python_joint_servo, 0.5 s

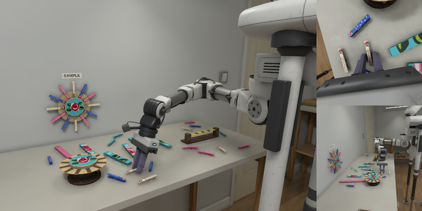R joints 16 94 -95 127 -97 66 22, 498 351 15, -1 32 -95, 100 2 0, 20. Torso joints 628. Base. Camera -153 702 398, 81 -55 -20, -55 -83 2
arm.servo_j([0.281, 1.635, -1.667, 2.221, -1.694, 1.152, 0.376])
arm.gripper.move(0.020)
torso.move(0.628)
base.move(0.000, 0.000, 0.000)

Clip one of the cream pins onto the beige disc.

arm.servo_j([0.281, 1.633, -1.671, 2.221, -1.698, 1.150, 0.376])
arm.gripper.move(0.000)
